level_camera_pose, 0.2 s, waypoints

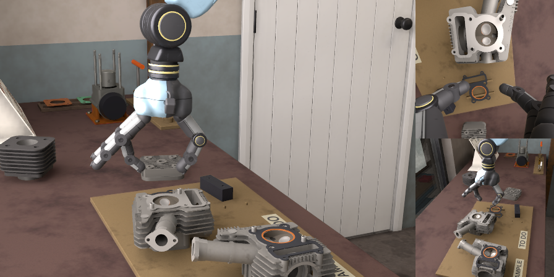R -90 421 1200, -4 100 -8, -99 -5 -16, 61, tips 0 -44 168, 30 125 157, 0 41 169, -30 125 157. Camera 540, 0 29 96, 100 -1 0
R477605550496600492401495484061t500500500i500500500m500500500r500500500

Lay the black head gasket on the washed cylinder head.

R478611558501600498405501469059t500501498
